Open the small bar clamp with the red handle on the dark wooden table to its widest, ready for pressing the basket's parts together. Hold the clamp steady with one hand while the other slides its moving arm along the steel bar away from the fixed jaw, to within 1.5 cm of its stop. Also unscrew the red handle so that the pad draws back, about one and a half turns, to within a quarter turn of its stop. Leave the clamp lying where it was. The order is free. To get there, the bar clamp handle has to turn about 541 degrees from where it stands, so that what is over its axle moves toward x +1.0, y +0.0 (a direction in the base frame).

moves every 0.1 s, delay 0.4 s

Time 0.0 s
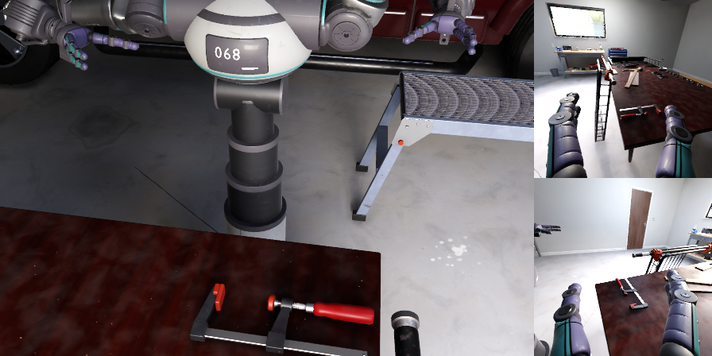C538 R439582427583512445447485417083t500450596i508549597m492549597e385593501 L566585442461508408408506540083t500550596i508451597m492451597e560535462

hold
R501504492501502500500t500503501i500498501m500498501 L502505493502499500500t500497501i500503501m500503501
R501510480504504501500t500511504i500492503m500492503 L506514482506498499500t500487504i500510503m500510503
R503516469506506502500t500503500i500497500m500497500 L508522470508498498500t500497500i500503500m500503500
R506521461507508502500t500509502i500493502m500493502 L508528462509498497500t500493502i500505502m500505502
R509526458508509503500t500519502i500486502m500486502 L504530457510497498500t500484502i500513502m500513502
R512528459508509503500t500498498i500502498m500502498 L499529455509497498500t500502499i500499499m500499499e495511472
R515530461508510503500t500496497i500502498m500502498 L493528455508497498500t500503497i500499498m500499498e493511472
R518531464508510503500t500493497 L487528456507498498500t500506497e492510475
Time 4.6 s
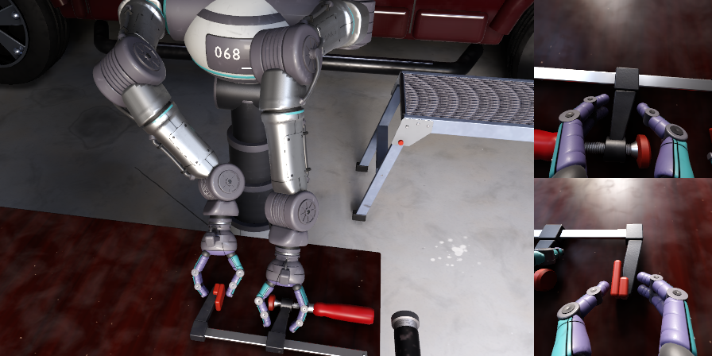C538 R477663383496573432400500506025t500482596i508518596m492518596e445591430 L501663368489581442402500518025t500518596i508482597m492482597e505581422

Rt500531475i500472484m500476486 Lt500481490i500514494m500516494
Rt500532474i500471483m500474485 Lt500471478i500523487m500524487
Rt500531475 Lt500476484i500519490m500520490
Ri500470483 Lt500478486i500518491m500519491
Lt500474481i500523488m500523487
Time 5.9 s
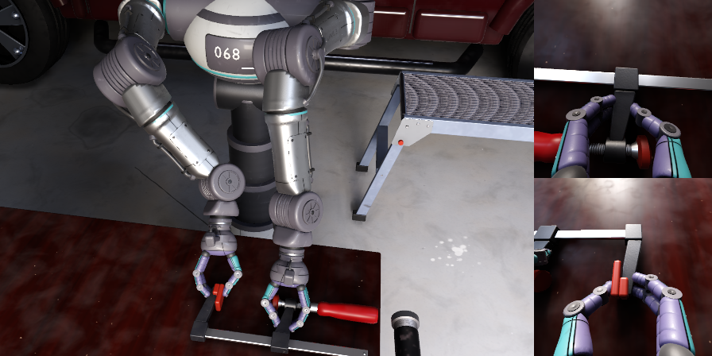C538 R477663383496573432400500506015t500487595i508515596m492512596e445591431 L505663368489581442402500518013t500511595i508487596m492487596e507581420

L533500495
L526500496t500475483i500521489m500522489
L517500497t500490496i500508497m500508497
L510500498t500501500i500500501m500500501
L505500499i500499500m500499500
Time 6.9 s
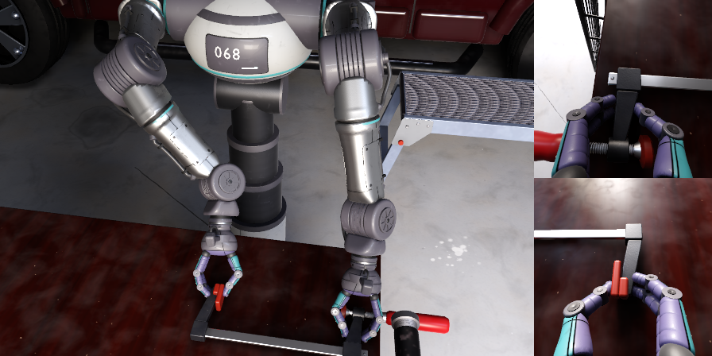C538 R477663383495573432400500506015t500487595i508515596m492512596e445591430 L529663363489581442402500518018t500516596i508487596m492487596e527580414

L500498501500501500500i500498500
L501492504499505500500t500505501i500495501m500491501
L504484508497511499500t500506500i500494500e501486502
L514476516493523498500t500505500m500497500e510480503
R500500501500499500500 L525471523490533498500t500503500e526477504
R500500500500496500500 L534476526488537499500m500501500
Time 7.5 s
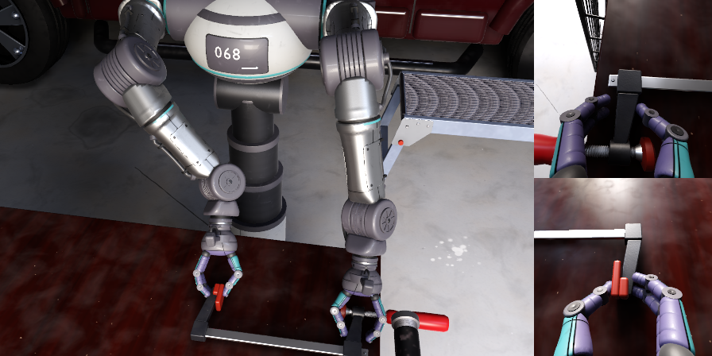C538 R477663383495573432400500506015t500487595i508515596m492512596e445591430 L530663364489581442402500520027t500519595i508482596m492479597e528579415

R500500500500491499500 L539484527488536500500
R500500500500487499500 L542491529487535501500
R500500500500485500500 L542495530486536503500
R500500499500484500500 L540501533485537504500
R499500499501483499500 L537506536483536506500
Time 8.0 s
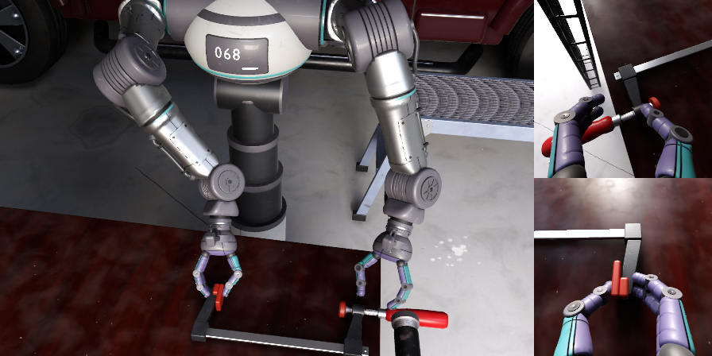C538 R477663383498573432400499503015t500487595i508515596m492512596e444591430 L541651374461572442424510564038t500525596i508476596m492475597e542571416

R499500499501483499500 L529512540480533509500e538543515
R500500499500484500500 L522518543477529511500e532549520
R500500500500486500500 L513523544473520513500
R499500500500489499500 L507524542473510514500
R499500500500493499500 L504519532478503511500e517536528
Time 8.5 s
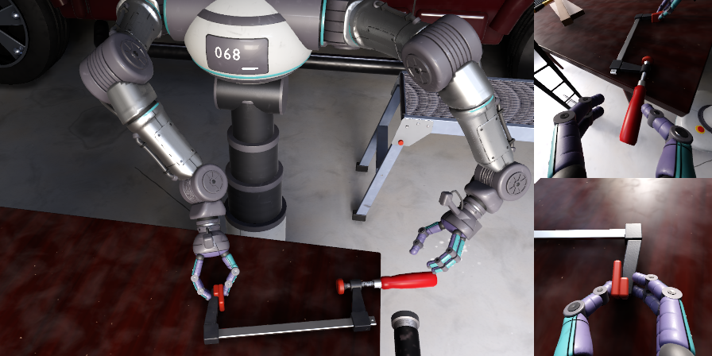C538 R477663382517573434403500475015t500487595i508515596m492512596e438589431 L562651391424553463477531592038t500525596i508476596m492475597e565587422

L502513521486500507500e512523522
L500506510493499503500
hold
L499500500
hold
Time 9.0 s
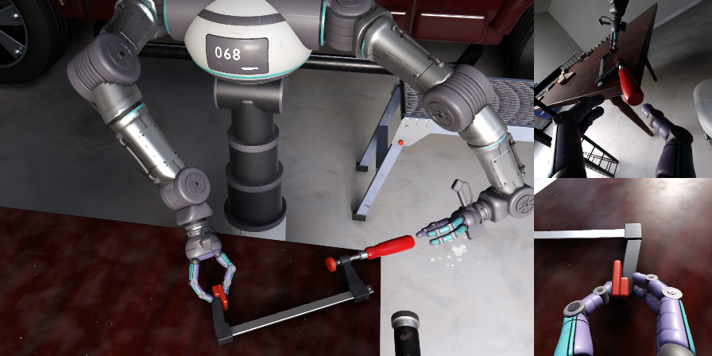C538 R477663382529573438410500457015t500487595i508515596m492512596e435590431 L567661412408520468488566574038t500525596i508476596m492475597e577608436

L498501500500500501500
L492503500498500505500t500495499i500504500m500504499
L484505500497499509500t500499500i500501500m500501500e497513505
L480504497497498511500t500496500i500503500m500503500e497513505
L480502494497499511500t500490498i500508499m500508499e495512503
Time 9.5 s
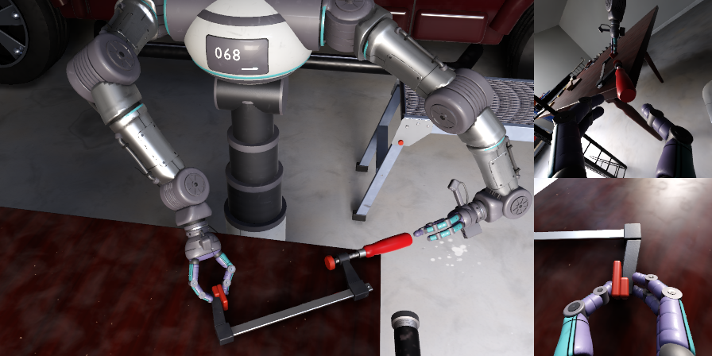C538 R477663382529573438410500457015t500487595i508515596m492512596e435590431 L567662413407517466487568572038t500525596i508476596m492475597e577609436

L483501494498500507500t500498500i500502500m500503500
L487500496499500502500t500493499i500506499m500506499
L493499497t500504502i500498501m500498501
L498500499t500504501
L500500500t500505501
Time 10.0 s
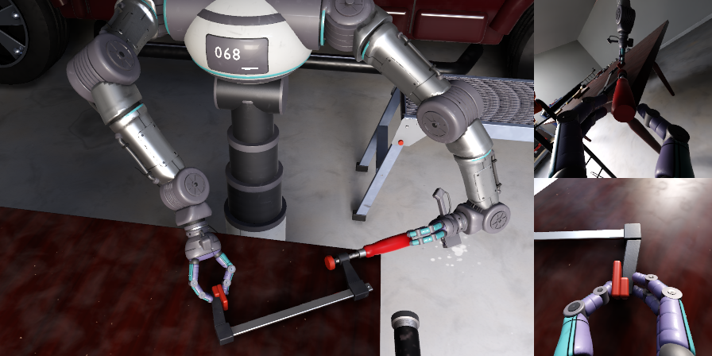C538 R477663382529573438410500457015t500487595i508515596m492512596e435590431 L557664411406500465474569568024t500517595i508482596m492482596e574615438

Lt500498500i500501500m500502500
Lt500495500i500505500m500506500
hold
Lt500495500i500505500m500505500
Lt500499500i500501500m500501500
Lt500491497i500505498m500507498
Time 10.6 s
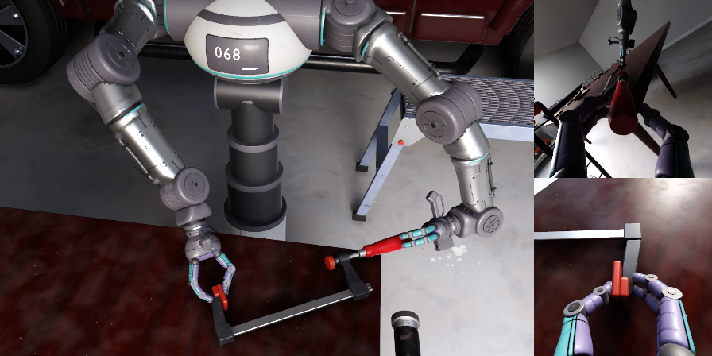C538 R477663382529573438410500457015t500487595i508515596m492512596e435590431 L556664411406500465474569568028t500520596i508481597m492481597e574614437

Lt500484493i500510496m500513495
Lt500480490i500513494m500516493
L500500500503500501500t500482491i500512495
L500500500521500508500t500485494i500510497m500514495
L500500500541500516500
L500499500551500520500
L500500501553500520500
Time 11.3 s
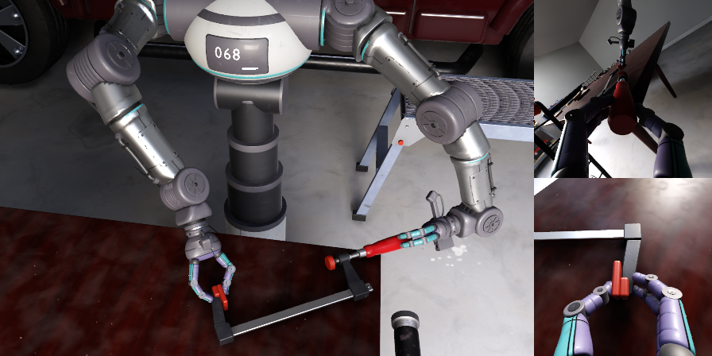C538 R477663382529573438410500457015t500487595i508515596m492512596e435590431 L556664411406500465474568568018t500515595i508487596m492485597e574614437

L500500501553500520500
L500500500553500520500
L500500500552500520500t500483493i500512496m500515495e503499503
Rt500531476i500470482 L500500500552500520500t500485494i500510496m500514495
L500500501553501520500
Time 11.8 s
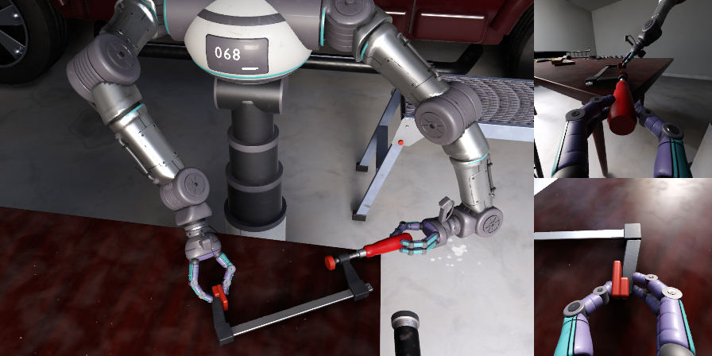C538 R477663382529573438410500457015t500487595i508515596m492512596e435590431 L556664411407499464464491593018t500515596i508487596m492485597e574614436

L500500501553501520500i500510497
L500499500553500520500
L500499500553500520500
L500500500552500520500e502500502
L500500500552500520500
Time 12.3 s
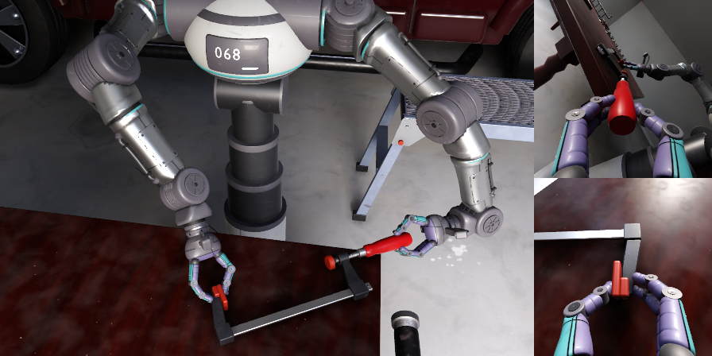C538 R477663382529573438410500457015t500487595i508515596m492512596e435590431 L556664411406500465486409539018t500515596i508487596m492485597e574614437

L500499500553500520500
L499499500553500520500
L500500500553500520500
L500500500553500520500
L500499500553500520500
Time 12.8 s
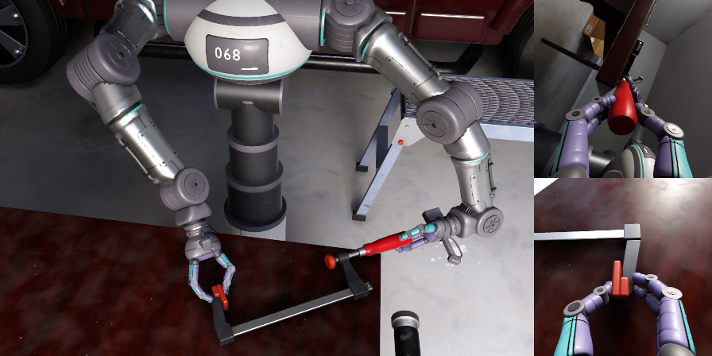C538 R477663382529573438410500457015t500487595i508515596m492512596e435590431 L556664411407499464521418447018t500515596i508487596m492485597e574614437

L500499500552500520500t500489496i500508498m500510497
L500500500552500520500t500496499i500503499m500504499
L499500500549500519500t500501500i500499500m500499500
L499499500531500512500
L499499500512500505500i500499500m500499500
